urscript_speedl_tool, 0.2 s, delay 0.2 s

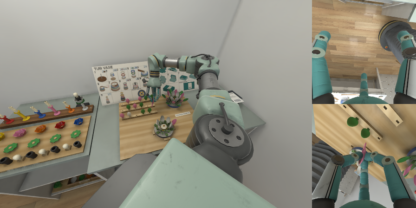R -15 467 510, -5 91 -40, 92 20 33, 2, tips 0 -12 146, 6 5 144, -7 5 145. L -620 272 -7, 0 100 0, 63 0 78, 142, tips 0 82 147, 71 -41 147, -71 -41 147. Base. Head -51 45. Camera 612, 0 70 71, 100 0 0

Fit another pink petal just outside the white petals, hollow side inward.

speedl(in_tool([-0.099, 0.035, 0.085, 0.14, -0.35, -1.36]), a=5) # right
rq_move(255) # right
set_thumb([0.000, 0.004, -0.005]) # right
set_index([0.006, -0.002, 0.002]) # right
set_middle([0.000, 0.000, 0.000]) # right
speedl(in_tool([0.000, 0.000, 0.000, 0.00, 0.00, 0.00]), a=5) # left
rq_move(0) # left
set_thumb([0.000, 0.000, 0.000]) # left
set_index([0.000, 0.000, 0.000]) # left
set_middle([0.000, 0.000, 0.000]) # left
set_base([0.000, 0.000, 0.00])
set_head([0.00, 0.00])
